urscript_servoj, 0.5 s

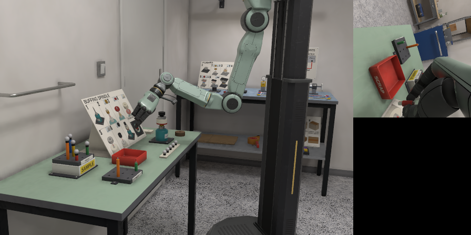R joints 12 8 106 35 -77 -89, 643 -3 145, 54 -16 -83, 34 94 4, 0, tips 19 41 149, 22 68 151, 8 53 79, -13 50 69. Torso joints 690. Base. Camera 831 1620 523, -22 -95 -21, -97 22 2
servoj([0.2069, 0.1395, 1.8507, 0.6080, -1.3423, -1.5608])
rq_move(255)
set_thumb([0.019, 0.041, 0.149])
set_index([0.022, 0.068, 0.151])
set_middle([0.008, 0.053, 0.079])
set_ring([-0.013, 0.050, 0.069])
set_torso([0.690])
set_base([0.000, 0.000, 0.0000])

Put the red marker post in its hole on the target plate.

servoj([-0.0267, 0.1947, 1.7308, 0.5762, -1.2325, -1.5249])
set_thumb([0.020, 0.048, 0.147])
set_index([0.023, 0.062, 0.148])
set_middle([0.008, 0.052, 0.079])
set_ring([-0.013, 0.050, 0.070])
set_base([0.000, 0.000, -0.0004])
